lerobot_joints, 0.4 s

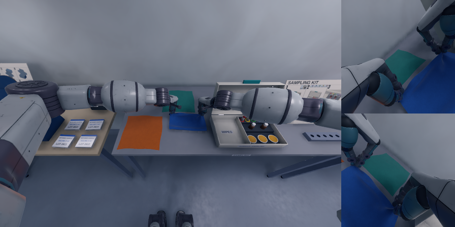R joints 86 58 -100 113 38 -50 64, 650 -215 66, 1 0 -100, 98 22 1, 0, tips 20 47 153, 31 61 154, 6 62 154. L joints 87 34 -100 107 37 -59 70, 664 -13 67, 0 0 -100, -94 34 -1, 0, tips 21 -50 153, 31 -60 154, 6 -59 154. Torso joints 548. Base. Head 0 50. Camera 133 0 673, 64 0 -77, 0 -100 0
{"right_j1.pos": 86.4, "right_j2.pos": 58.1, "right_j3.pos": -100.1, "right_j4.pos": 113.5, "right_j5.pos": 37.8, "right_j6.pos": -50.4, "right_j7.pos": 63.6, "right_grip.pos": 0, "right_thumb_x.pos": 20.3, "right_thumb_y.pos": 47.0, "right_thumb_z.pos": 153.3, "right_index_x.pos": 30.8, "right_index_y.pos": 60.7, "right_index_z.pos": 154.4, "right_middle_x.pos": 5.5, "right_middle_y.pos": 61.6, "right_middle_z.pos": 153.8, "left_j1.pos": 87.3, "left_j2.pos": 34.3, "left_j3.pos": -100.1, "left_j4.pos": 107.1, "left_j5.pos": 37.0, "left_j6.pos": -59.0, "left_j7.pos": 70.4, "left_grip.pos": 0, "left_thumb_x.pos": 21.2, "left_thumb_y.pos": -49.8, "left_thumb_z.pos": 153.1, "left_index_x.pos": 31.4, "left_index_y.pos": -59.8, "left_index_z.pos": 154.1, "left_middle_x.pos": 6.4, "left_middle_y.pos": -59.1, "left_middle_z.pos": 153.9, "t1.pos": 547.9, "forward.pos": 0.0, "left.pos": 0.0, "turn_left.pos": 0.0, "pan.pos": 0.0, "tilt.pos": 50.0}

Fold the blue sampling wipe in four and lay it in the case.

{"right_j1.pos": 86.5, "right_j2.pos": 58.0, "right_j3.pos": -100.1, "right_j4.pos": 113.1, "right_j5.pos": 37.7, "right_j6.pos": -50.2, "right_j7.pos": 63.6, "right_grip.pos": 0, "right_thumb_x.pos": 24.8, "right_thumb_y.pos": 77.1, "right_thumb_z.pos": 140.8, "right_index_x.pos": 28.1, "right_index_y.pos": 40.5, "right_index_z.pos": 144.9, "right_middle_x.pos": 6.6, "right_middle_y.pos": 53.0, "right_middle_z.pos": 149.3, "left_j1.pos": 87.3, "left_j2.pos": 34.3, "left_j3.pos": -100.0, "left_j4.pos": 106.8, "left_j5.pos": 36.9, "left_j6.pos": -58.9, "left_j7.pos": 70.2, "left_grip.pos": 0, "left_thumb_x.pos": 24.9, "left_thumb_y.pos": -78.7, "left_thumb_z.pos": 140.5, "left_index_x.pos": 28.0, "left_index_y.pos": -41.2, "left_index_z.pos": 145.4, "left_middle_x.pos": 6.7, "left_middle_y.pos": -51.0, "left_middle_z.pos": 149.1, "t1.pos": 547.5, "forward.pos": 0.1, "left.pos": 0.1, "turn_left.pos": 0.0, "pan.pos": -0.1, "tilt.pos": 50.0}
